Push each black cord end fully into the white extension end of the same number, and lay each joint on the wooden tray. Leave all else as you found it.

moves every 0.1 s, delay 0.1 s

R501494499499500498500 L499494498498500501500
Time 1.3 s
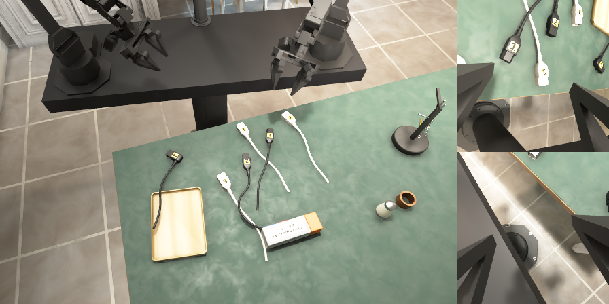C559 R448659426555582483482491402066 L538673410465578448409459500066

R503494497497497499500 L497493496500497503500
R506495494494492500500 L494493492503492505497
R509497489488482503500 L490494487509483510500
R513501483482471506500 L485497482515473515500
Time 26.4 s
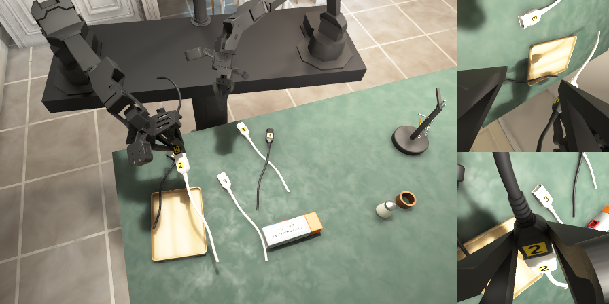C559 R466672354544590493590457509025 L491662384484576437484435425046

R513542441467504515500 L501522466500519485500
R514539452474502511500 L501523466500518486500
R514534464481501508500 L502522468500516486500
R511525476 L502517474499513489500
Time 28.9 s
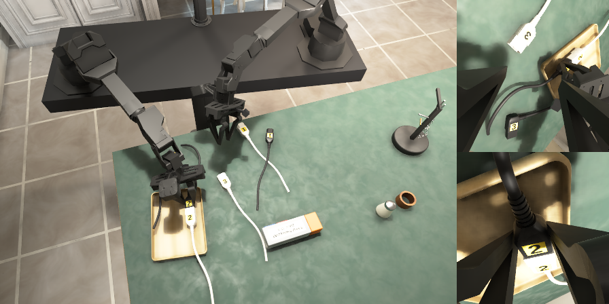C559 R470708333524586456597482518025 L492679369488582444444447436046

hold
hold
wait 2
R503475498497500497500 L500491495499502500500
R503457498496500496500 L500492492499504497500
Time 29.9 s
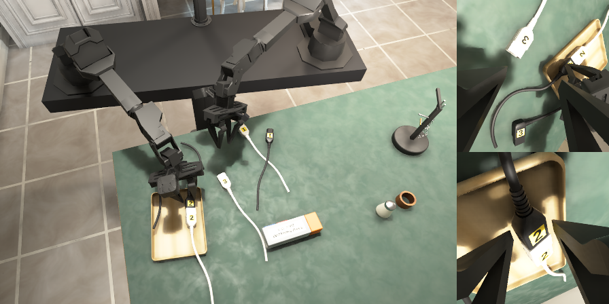C559 R469703334524587457597482519035 L493680366489583445434453442046

R485437541495475502500 L507509477499515487500
R480445554494466505506 L507511478499515487500
R474454565493460506500 L506512480499513489500
R470463571492457506503 L504512483499511491500
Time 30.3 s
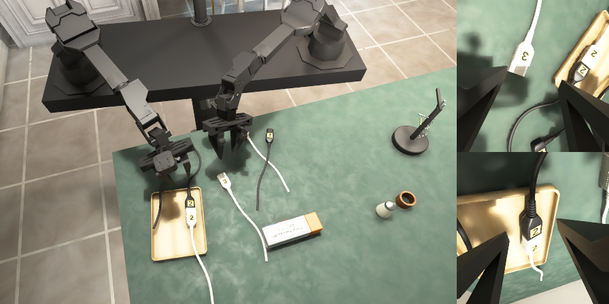C559 R463694347529589464588490546042 L495686360493584447418465455046

R469471571492458504500 L502511486498507495500
R470478567492462503500 L501511490498504498500
R477488555493470501500 L501512492498502499500
R485497540494478500500 L501513494
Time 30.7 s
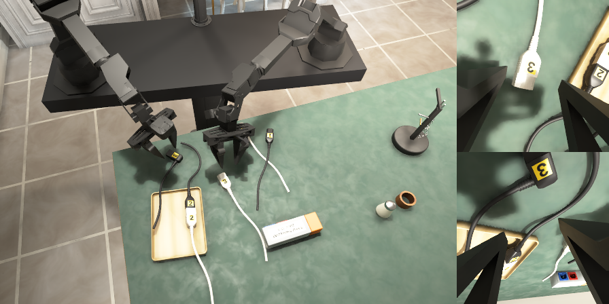C559 R453692369535590475558500581045 L496693357495585448412471461046

R493508524496487500500 L501511495499500500500
R498513513498494500500 L501507496
R502508505499498499500
L500496496
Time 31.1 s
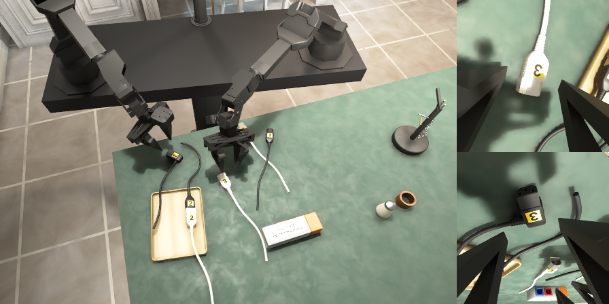C559 R450697378536591479546503589045 L497698356496585448412473462046

R502502501
hold
L499492496
R504500498 L498493494
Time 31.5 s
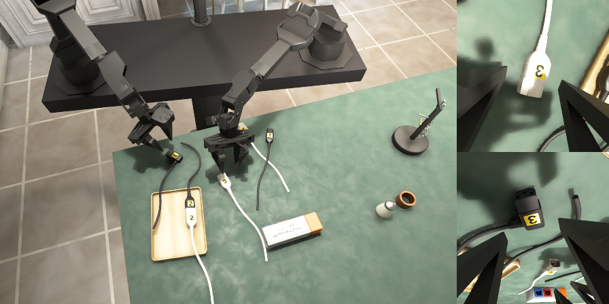C559 R450698378537591479546502589045 L497699356496585448412473462046

R508502496499500499500 L497496492498500502500
R512508493 L494500490
R516512490 L493505490
R516515489 L492508490
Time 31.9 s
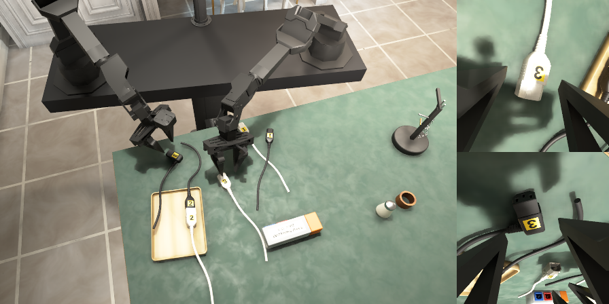C559 R451701377536591479545502589045 L496701355496585448412472462046

R515516490499500499500 L493509490498501502495
R513513491 L493506491
R512511493 L494503491
R510507495 L495499491498500502500
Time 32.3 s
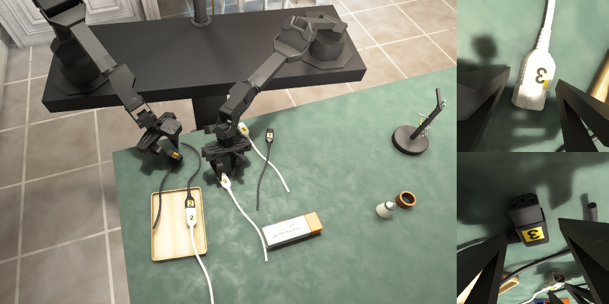C559 R454707375536591480546502589045 L494707353495585448412472462041

R509503496 L497496492
R508499496
R507497496498499498460 L499491495498500502460
R506495496498499498460
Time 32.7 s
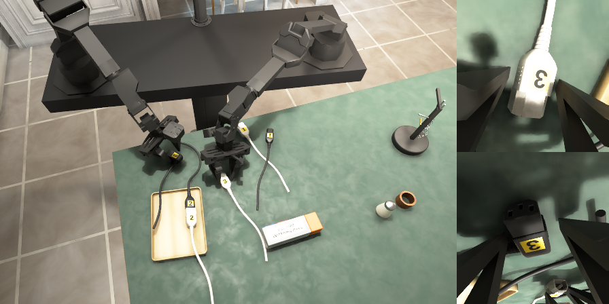C559 R455710375536591480546502589043 L494709352495585448412472462041

R506494496498499498473
hold
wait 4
R505494496499500498514
hold
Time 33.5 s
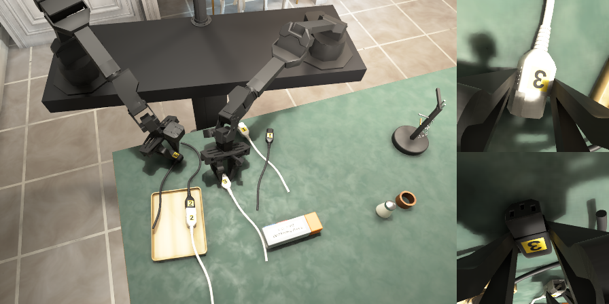C559 R455710375536591480545502589025 L494709352494585448412471463029

R505494495
R505493494498500499500
R505493494
R505494495498500499461
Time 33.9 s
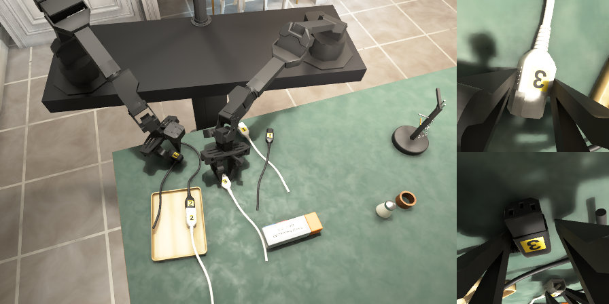C559 R456710375536591480545502589039 L494709352494585448412471463029

R505494496499500499500
hold
R504494497
hold
hold
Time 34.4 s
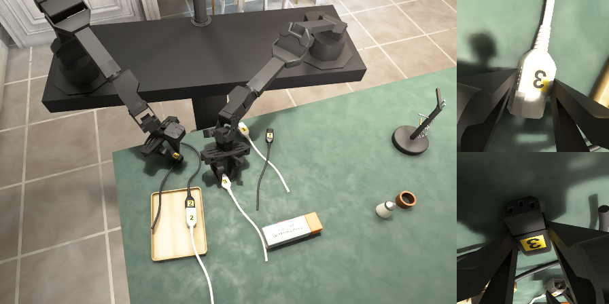C559 R456710374536591480545502589025 L494709352494585448412471463029

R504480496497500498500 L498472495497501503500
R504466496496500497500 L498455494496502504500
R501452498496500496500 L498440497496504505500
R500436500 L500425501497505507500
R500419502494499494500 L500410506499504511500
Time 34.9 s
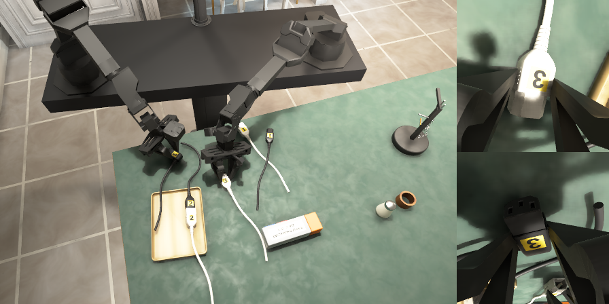C559 R456707375536591480545503589025 L494707352493586449411472465029

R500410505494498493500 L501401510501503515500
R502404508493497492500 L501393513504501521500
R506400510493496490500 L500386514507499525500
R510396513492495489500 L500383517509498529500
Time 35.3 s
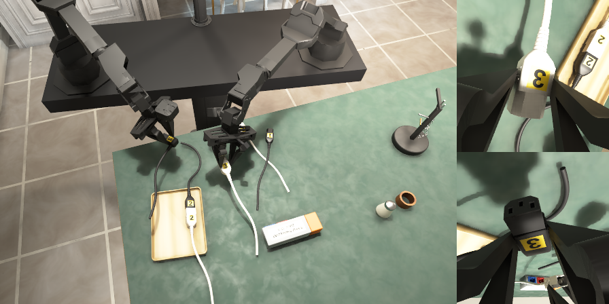C559 R455688377539590478543503590025 L494688356480587455414463466029

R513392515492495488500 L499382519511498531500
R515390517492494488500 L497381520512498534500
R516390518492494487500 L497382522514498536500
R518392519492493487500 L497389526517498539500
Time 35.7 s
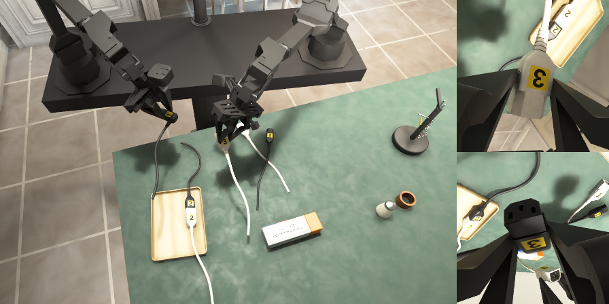C559 R458662381547585477538504592025 L493664362457585470428447455029

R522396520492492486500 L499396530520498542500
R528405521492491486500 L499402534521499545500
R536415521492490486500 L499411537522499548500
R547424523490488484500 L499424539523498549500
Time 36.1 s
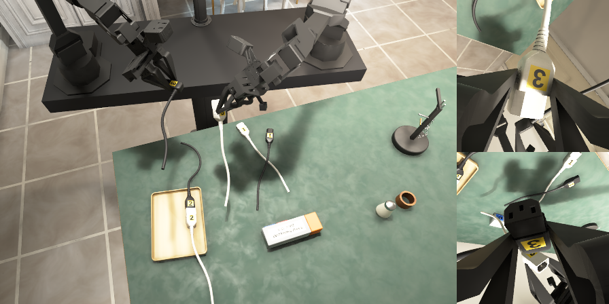C559 R465638386557579477531505595025 L491642370425566489454437437029

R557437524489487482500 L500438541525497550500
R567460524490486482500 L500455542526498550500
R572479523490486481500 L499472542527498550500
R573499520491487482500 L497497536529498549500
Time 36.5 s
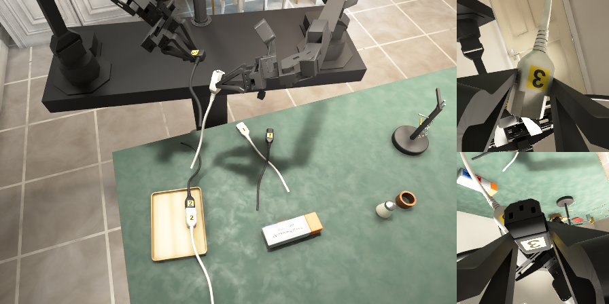C559 R482622393572566478520511597025 L489632382403523502485444418029

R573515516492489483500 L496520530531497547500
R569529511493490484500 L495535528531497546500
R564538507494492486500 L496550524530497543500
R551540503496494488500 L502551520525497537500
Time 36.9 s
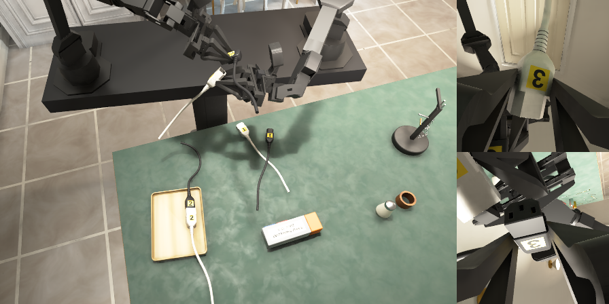C559 R504629397584552484509517598025 L488640391404473500508473404029

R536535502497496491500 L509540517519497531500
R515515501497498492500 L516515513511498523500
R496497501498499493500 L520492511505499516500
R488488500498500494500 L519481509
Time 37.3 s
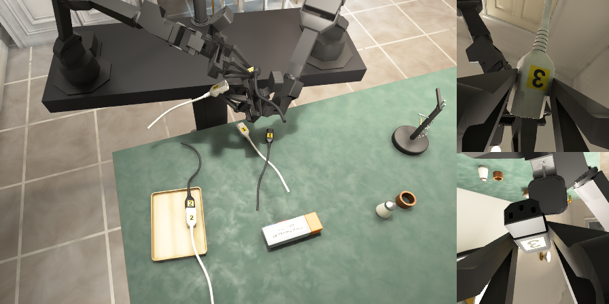C559 R515641398588545486505521598025 L490653396416446489515497401029

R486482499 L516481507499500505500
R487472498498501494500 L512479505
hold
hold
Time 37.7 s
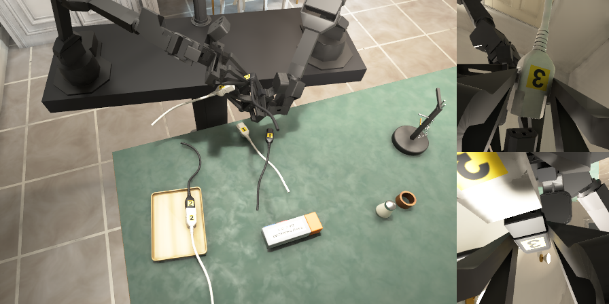C559 R512647397588545487504520598025 L494654397418444487515501401029

R494466501 L504476504496501503500
hold
hold
hold
R494468503498498492500 L503479501497500503500
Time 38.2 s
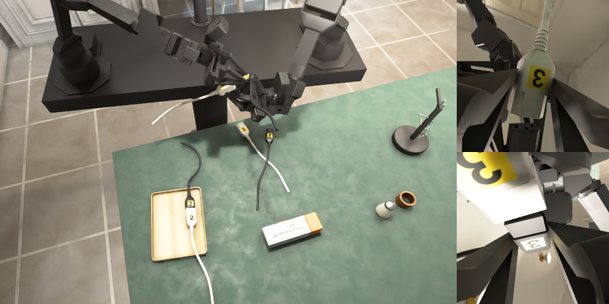C559 R512646397588545487505519598025 L494654398418444487515501401029

R492469505498497490500 L502483499
R491470503
R490470501499499491500 L502483499497499503500
R490471500499500493500
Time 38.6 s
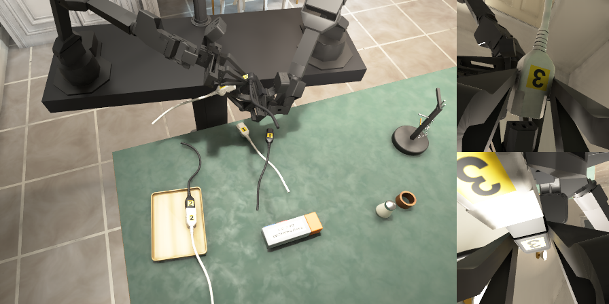C559 R512647398590542490502520598025 L494654398418444487514501401029

R490473498500500495500 L503482499
R491480494501501497500 L503483499
R492484490501501498500 L504484500
R489471488499502496500 L504486500
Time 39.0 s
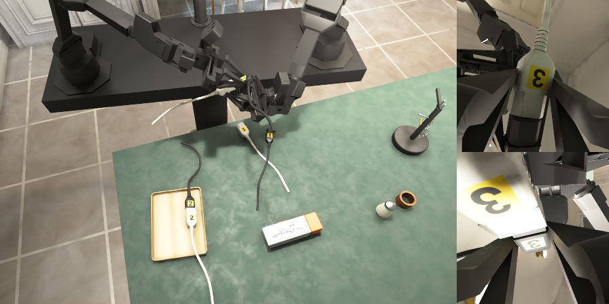C559 R510648398591541491502518598025 L494654398418444487515501401029

R486457486496503494500 L504487500497499502500
R485453485492503495500 L505487500
R485457484488503499500
R490479490491500506500 L506484498496498503500
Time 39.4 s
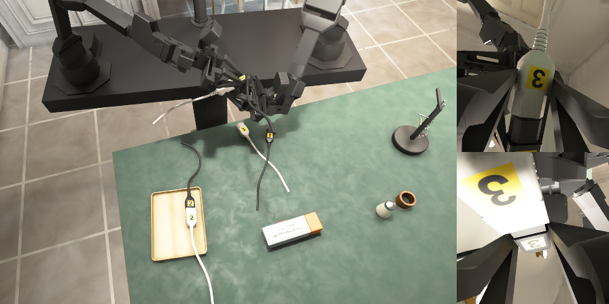C559 R509647397591541491502517599025 L494654398418444488514501401029

R494501496495497512500 L507481497
R496507498498496511500 L507480496
R498509498
R499508497 L508479495
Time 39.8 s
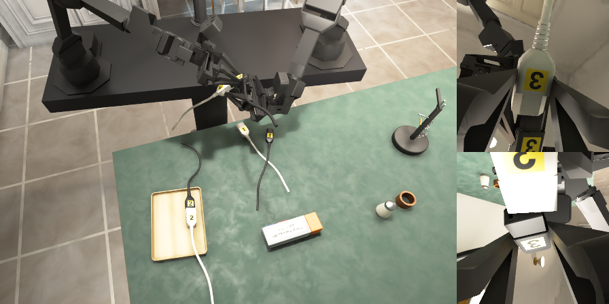C559 R507645396587549490498523597025 L493654398417445488514501401028

hold
hold
R501497497500501500500 L506479497496498504500
R503490497500501499500 L504480499496499504500
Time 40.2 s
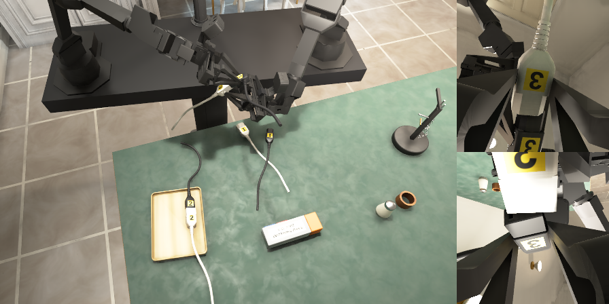C559 R507645396586551491496523597025 L493654398417445488514501401028

R503489498502501497500 L503484499497499505500
R504489500504500494500 L501488499499499506500
R504488502510500490500 L500487500500499509500
R503487502514501487500 L499486502502499512500
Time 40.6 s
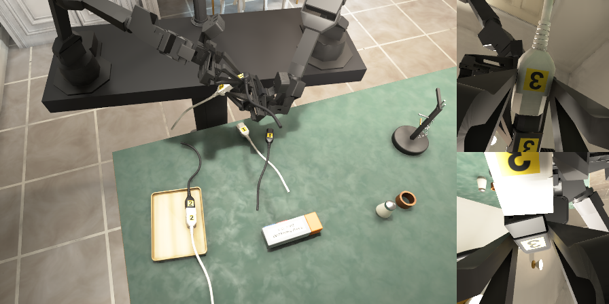C559 R508645396587549493497520598025 L494653398419443487515501401028

R502486502518502485500 L499485504502499514500
R501484502519503484500 L499484504502499515500
R500481501517503486500 L499485503501499513500
R499481501513503488500 L499487502501499510500
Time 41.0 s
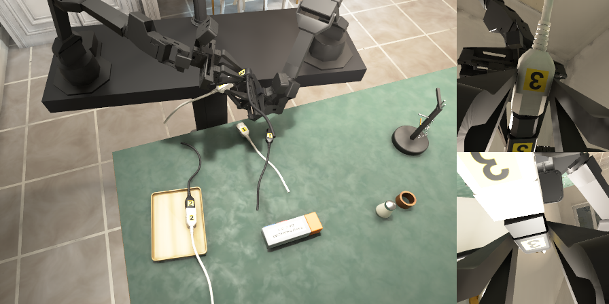C559 R509642398593537500499503600025 L494651399427434484516507401028

R498482500 L500489502500500507500
hold
L500491501
hold
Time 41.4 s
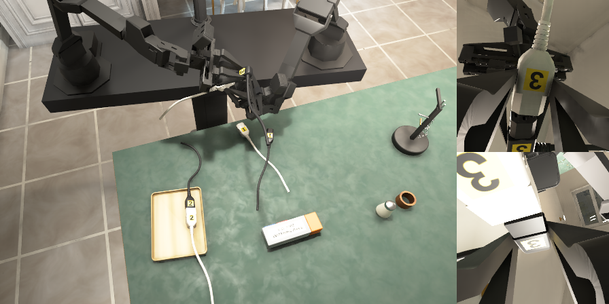C559 R510641398595531501501493600025 L493650399430431482516510402028

R498486500499501497500
R499492500501500497500 L501488501
R499495500502500497500 L502485502497500502500
R496486501501500496500 L502484502
R493476502499500495500
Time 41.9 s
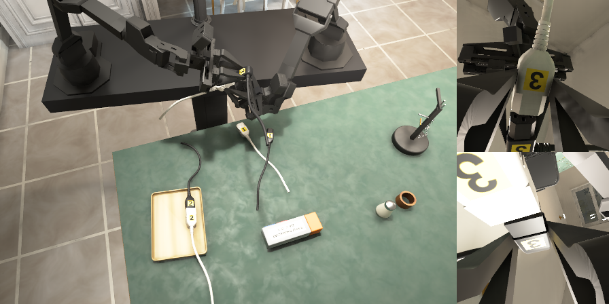C559 R510641398595530501501492600025 L493650399430431482515510402028

R491475502 L502483501497499503500
R491477501499500496500 L503481501
R493486497500500498500
R495493493501500499500 L504480502496499503500
